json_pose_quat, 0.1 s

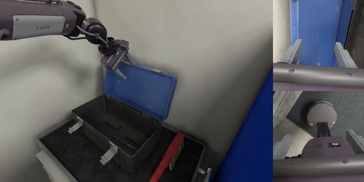R 306 35 455, 0 0 -100, 0 -100 0, 110. L 509 689 328, 52 31 -80, -59 -54 -60, 65. Camera 460 125 556, 13 85 -51, 99 -15 0
{"right": {"position": [0.306, 0.035, 0.455], "rotation": [0.001, 1.000, 0.000, -0.001], "gripper": 0.110}, "left": {"position": [0.509, 0.689, 0.328], "rotation": [0.264, -0.859, 0.400, -0.181], "gripper": 0.065}}

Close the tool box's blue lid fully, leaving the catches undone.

{"right": {"rotation": [0.000, 1.000, 0.000, -0.001]}, "left": {"position": [0.534, 0.718, 0.332], "rotation": [0.293, -0.857, 0.392, -0.160], "gripper": 0.078}}
